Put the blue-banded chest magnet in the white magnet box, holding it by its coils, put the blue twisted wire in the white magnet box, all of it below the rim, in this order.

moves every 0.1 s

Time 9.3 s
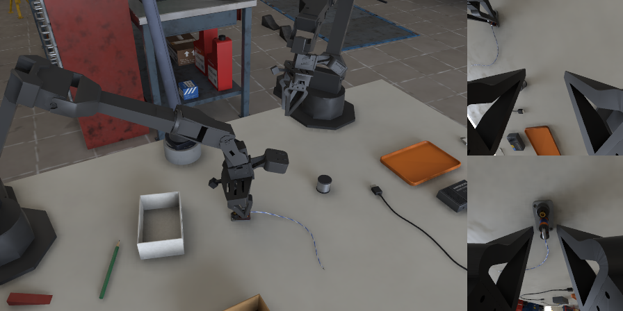C538 R508663402521598498499502600030 L536630454490597477508524597051

hold
hold
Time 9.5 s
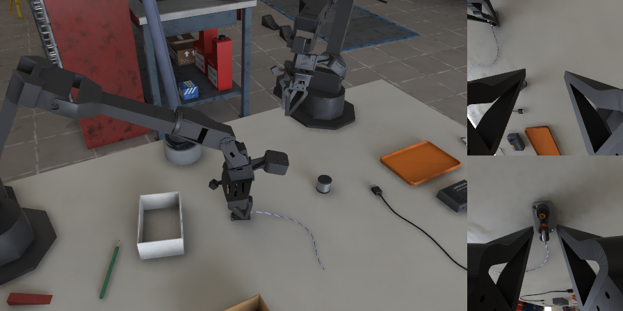C538 R508664402520598498499502600030 L536630454490597477508524597051

R502497500
R502497500500500499476
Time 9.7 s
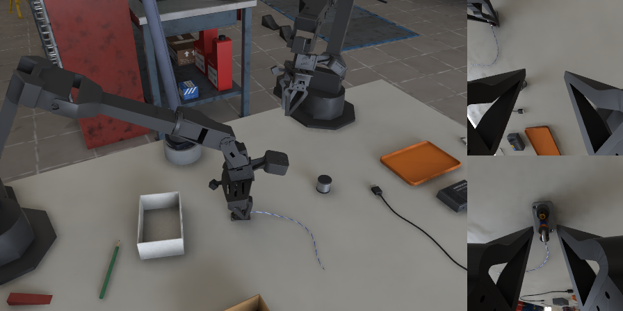C538 R508664402520598498499502600028 L536630454490597477508524597051

hold
hold
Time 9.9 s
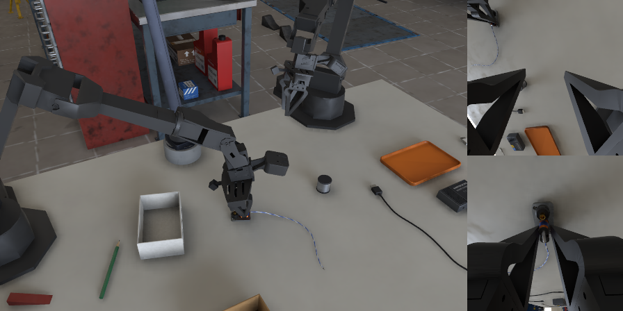C538 R508664402520598498499502600011 L536630454490597477508524597051

hold
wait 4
R504474501500500497500
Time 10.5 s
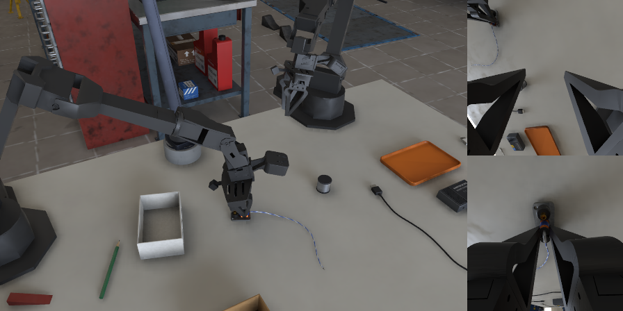C538 R508664402520598498499502600010 L536630454490597477508524597051

R505453502501501495500
R501432502501504495500
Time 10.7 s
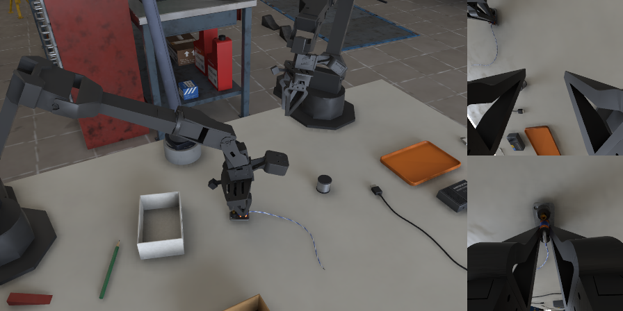C538 R507663402518598497499503600010 L536630454490597477508524597051

R496414503501509493500
R479413501501518494500
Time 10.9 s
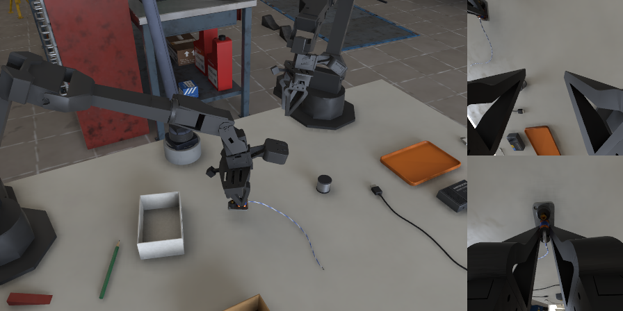C538 R506653402518598496505503600010 L536630454490597477508524597051

R461424499501527495500
R444443496502534495500
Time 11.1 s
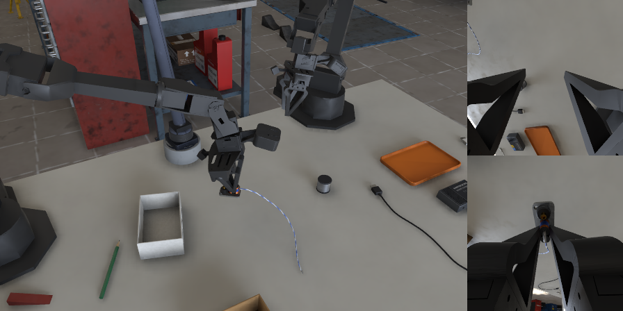C538 R500644402518598494521502598010 L536630454490597477508524597051

R433461495502538495500
R428476494501538495500
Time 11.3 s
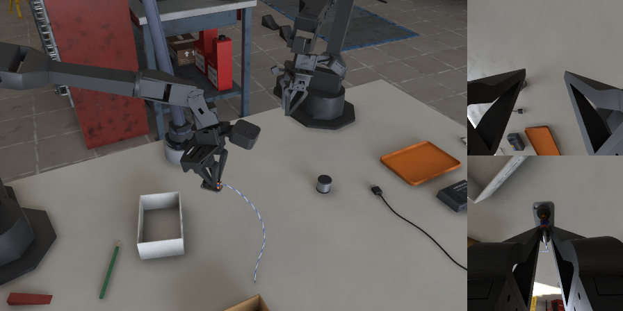C538 R489641401517598490542502591010 L536630454490597477508524597051

R426486494500537495500
R429495495500534494500
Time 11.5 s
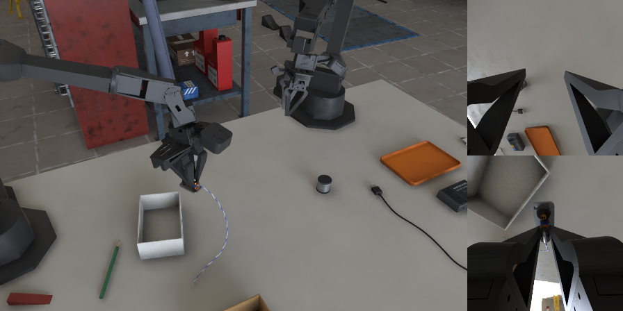C538 R477641400515598486560502580010 L536630454490597477508524597051

R436503495500530494500
R452513497499523496500
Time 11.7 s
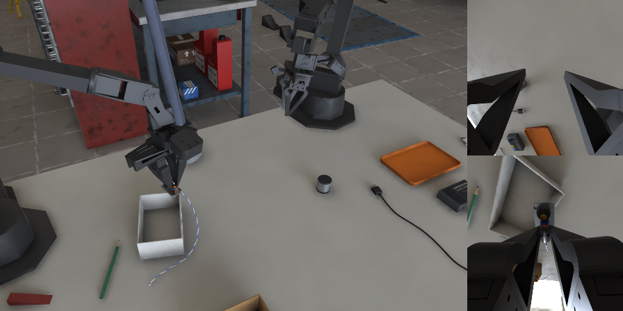C538 R467643399514598483573501568010 L536630454490597477508524597051

R470520498499515498500
R485516499499508499500
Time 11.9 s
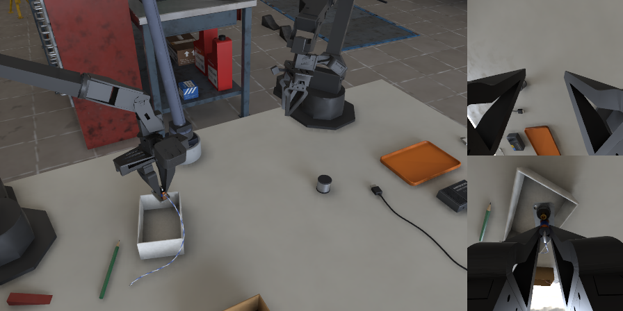C538 R462647398512598481579502562010 L536630454490597477508524597051

hold
hold
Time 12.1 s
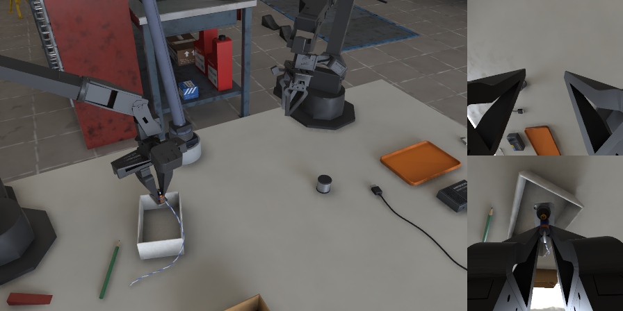C538 R462648398512597481580502560010 L536630454490597477508524597051

hold
R501507498502501498500
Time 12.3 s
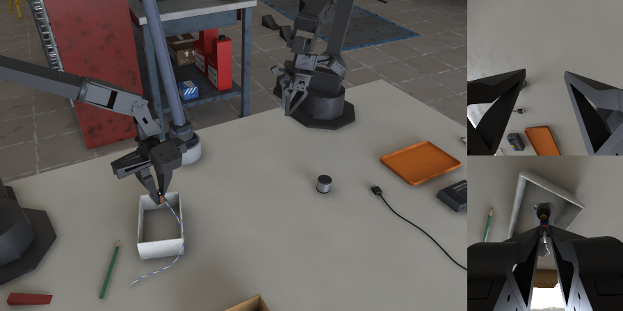C538 R461648398512597481580502560010 L536630454490597477508524597051

R501516497504502498500
R501525496
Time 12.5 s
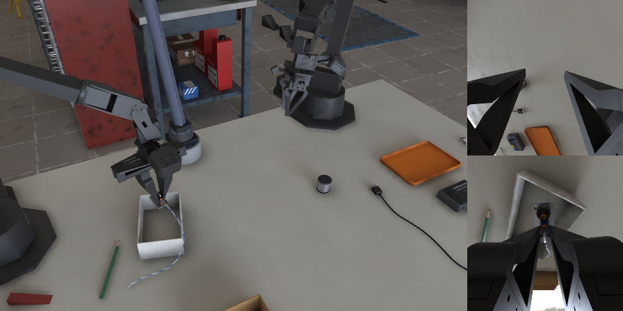C538 R462651398513598483580500560010 L536630454490597477508524597051

R500529496
R500528497
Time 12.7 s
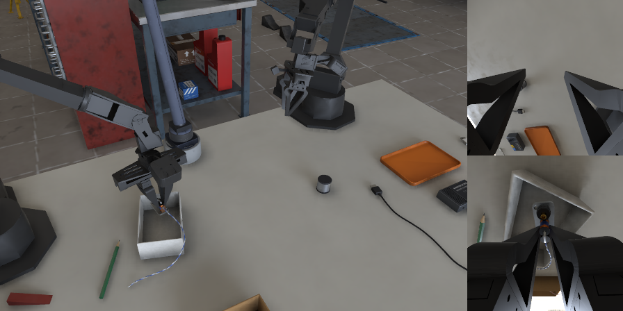C538 R461655397513598484581499559010 L536630454490597477508524597051

R500523498501501499500
R501519498
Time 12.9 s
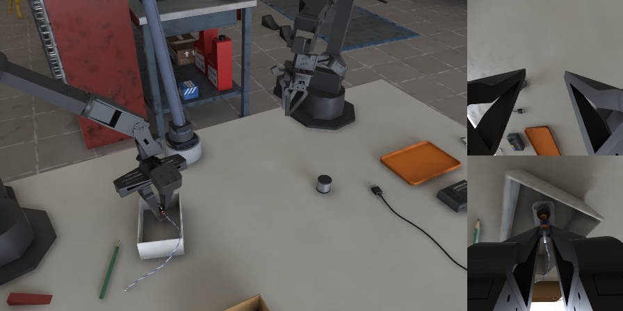C538 R461659397513598484581499559010 L536630454490597477508524597051

R501515498
R501510498
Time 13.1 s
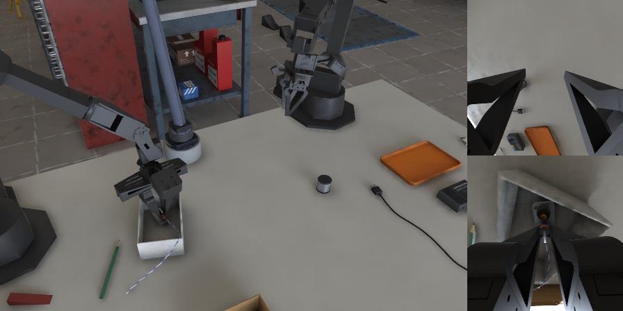C538 R461662397513598485581499559010 L536630454490597477508524597051

R501506499500500499510
R501502499500500499508
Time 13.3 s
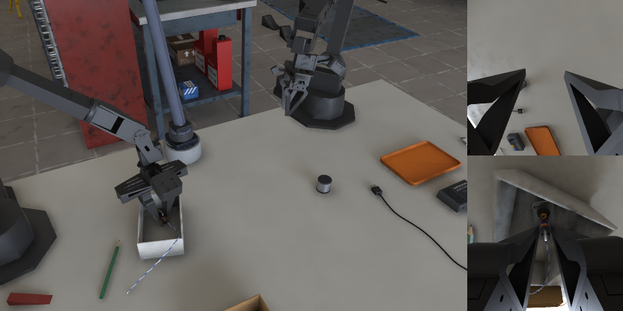C538 R461663397513598485581498559020 L536630454490597477508524597051

hold
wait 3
R502484502500500498500
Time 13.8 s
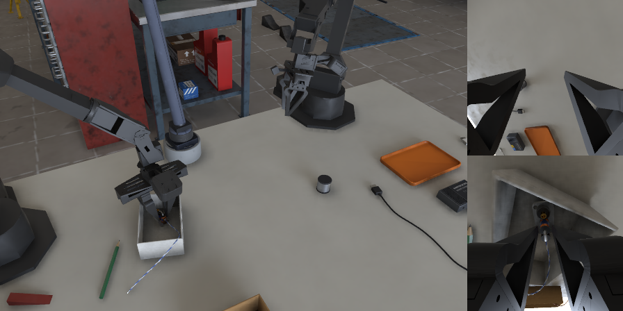C538 R462663397513598485581498559018 L536630454490597477508524597051

R504469505501500497500
R504454507501499496500
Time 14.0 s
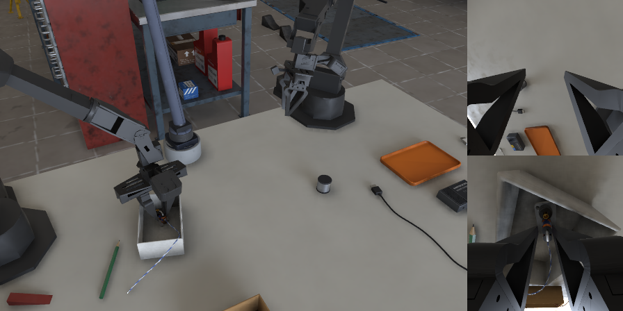C538 R461662397512598484581500559018 L536630454490597477508524597051

R505445506502496494506
R502447496502485494500
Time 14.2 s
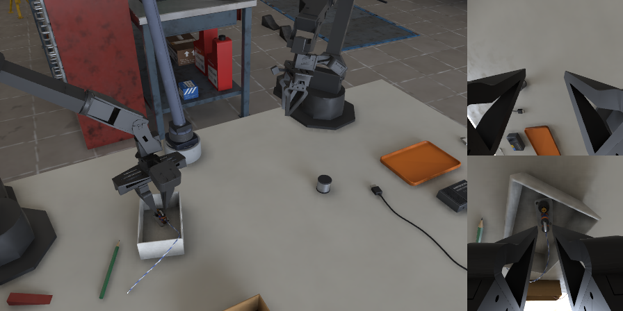C538 R461655398513598484580499560023 L536630454490597477508524597051

R499454483501474493507
R498461471501465492500
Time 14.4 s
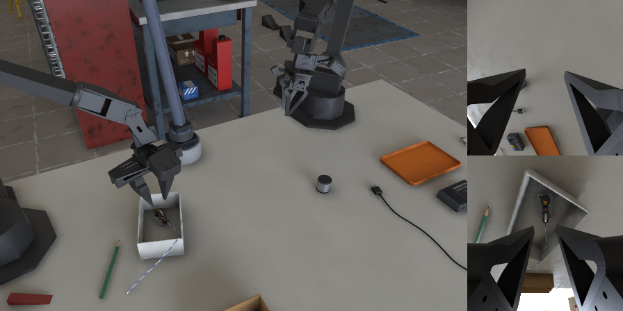C538 R461649397516598487572498569030 L536630454490597477508524597051

R495470464499460492500 L500493500
R495478459498459491500
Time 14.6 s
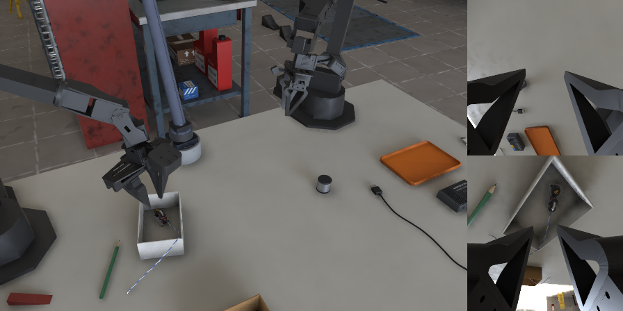C538 R460645391521597491555496584030 L536630454490597477508524597051

R495484456496459489503
R495488454495459488500
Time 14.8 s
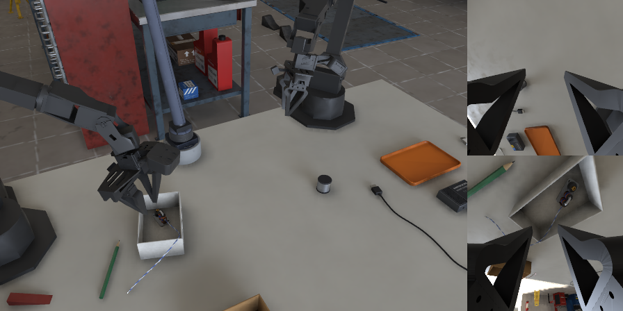C538 R459644385525597495532496595033 L536630454490597477508524597051

R494490452494459488500
R493492452493460487500
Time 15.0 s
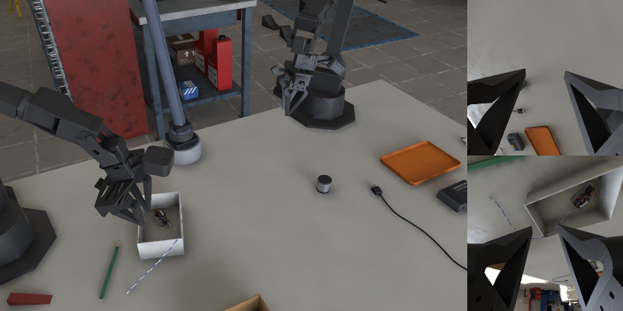C538 R458643378531595499508498600033 L536630454490597477508524597051

R493495451492461487500
R494503453492463488500
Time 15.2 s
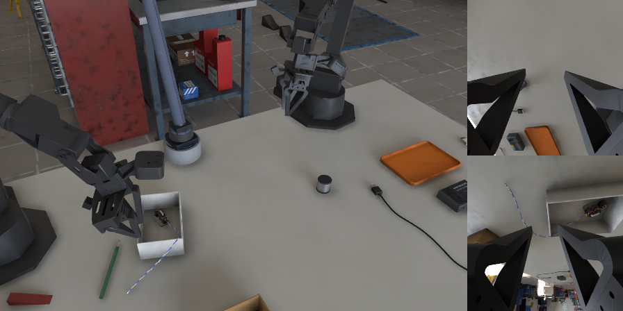C538 R457643371536593504483503599033 L536630454490597477508524597051

R496511457493467490500
R499518468495476492500
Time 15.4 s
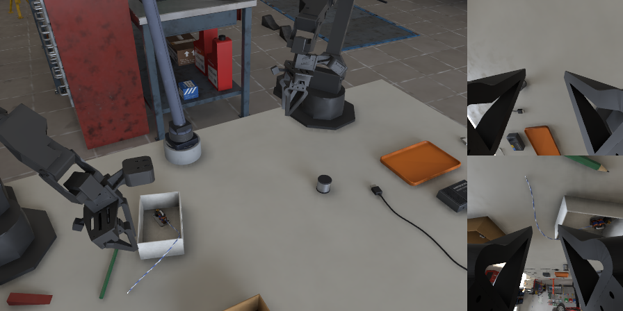C538 R456644364540591507463509592033 L536630454490597477508524597051

R503522480497485495500
R504517490499493497500
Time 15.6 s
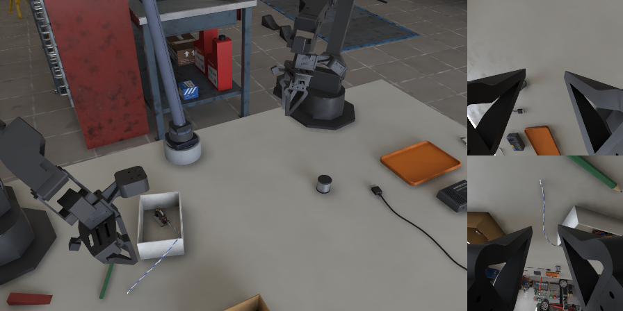C538 R456648360542590510453512587033 L536630454490597477508524597051

R503510496
hold
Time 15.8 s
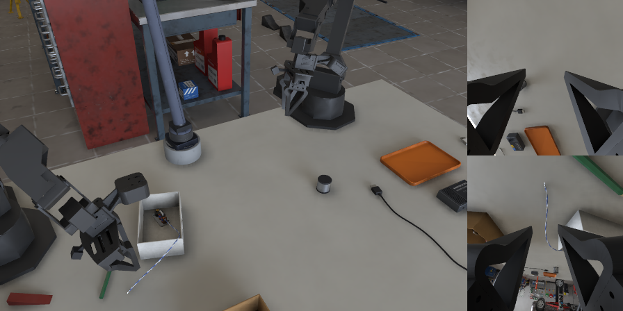C538 R457650359542590511451513586033 L536630454490597477508524597051

hold
R506506500501499500497
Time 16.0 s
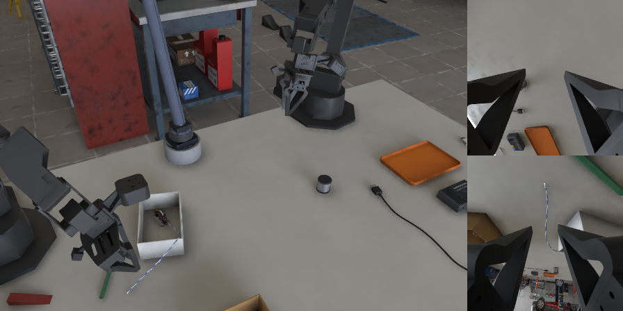C538 R457650359542590511451513586033 L536630454490597477508524597051

R512512502502497500493
R515517502502496501500
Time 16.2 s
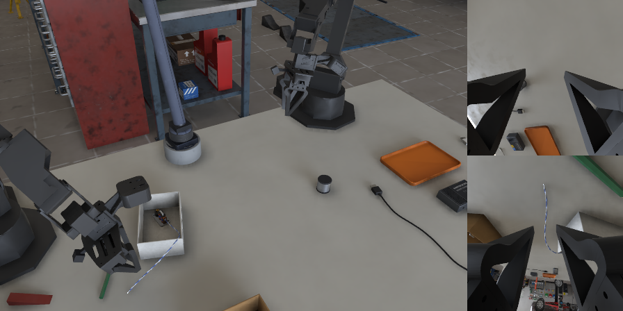C538 R457652360541590512450511586027 L536630454490597477508524597051

R517517502
R516516502
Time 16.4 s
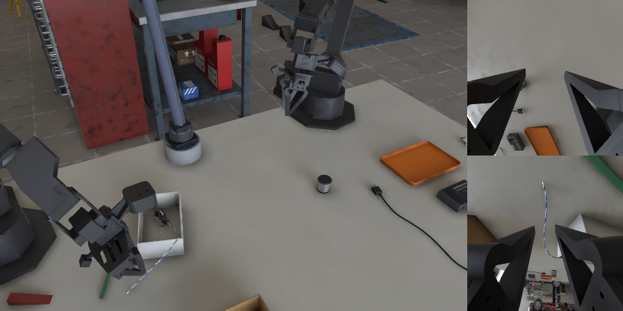C538 R459655360540591514448510585026 L536630454490597477508524597051

R513515502
R510510501
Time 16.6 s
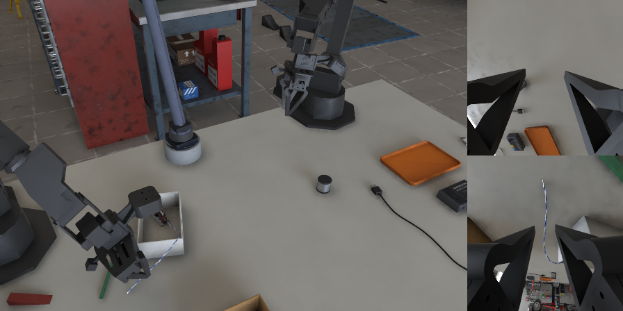C538 R461658361540591515447509584026 L536630454490597477508524597051

R508504500500500499497
hold
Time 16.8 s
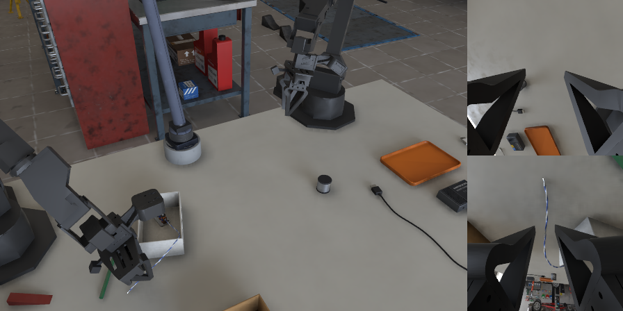C538 R461660361540591515447510584024 L536630454490597477508524597051

hold
hold
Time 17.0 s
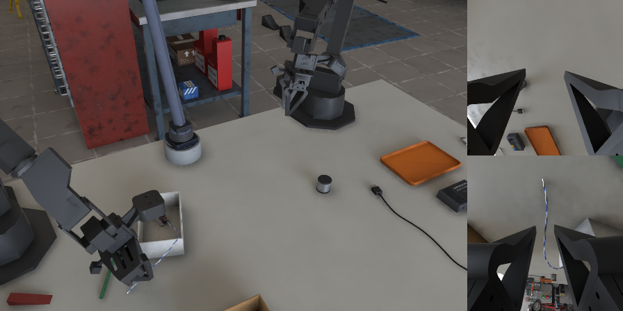C538 R462660361539591515447509584023 L536630454490597477508524597051

R504497499499500499477
hold
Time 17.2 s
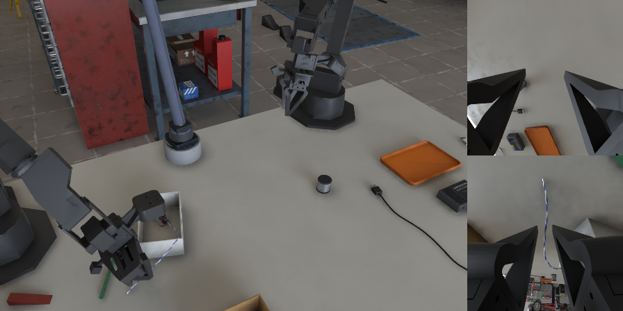C538 R462660361539591515447509584015 L536630454490597477508524597051

hold
hold
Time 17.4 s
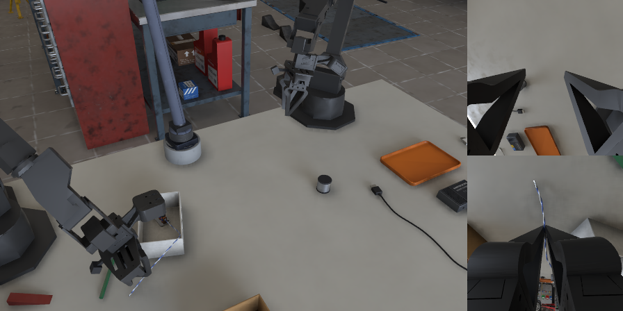C538 R461660361539591515447509584000 L536630454490597477508524597051

hold
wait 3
R502480500499502498500
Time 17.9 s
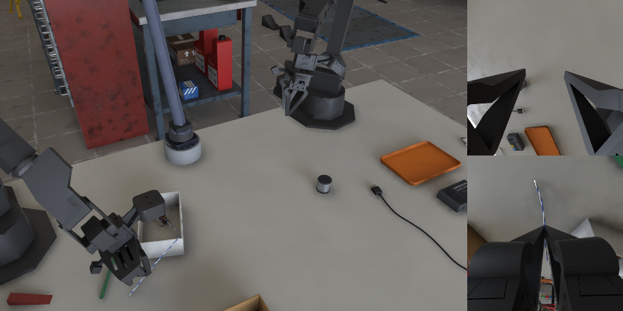C538 R461660361539591515447509584000 L536630454490597477508524597051

R498466503498505498500
R487460509496515501500
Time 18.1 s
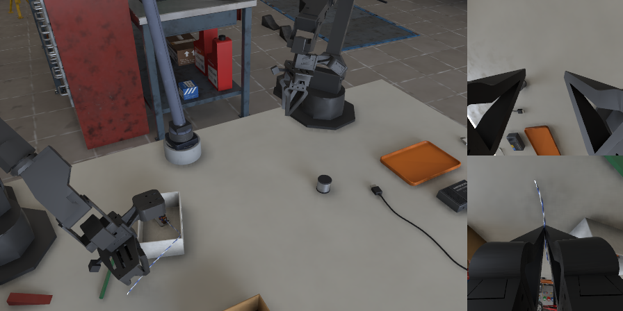C538 R460659361538591514449508586000 L536630454490597477508524597051

R477461515494524504500
R470471522493531508500
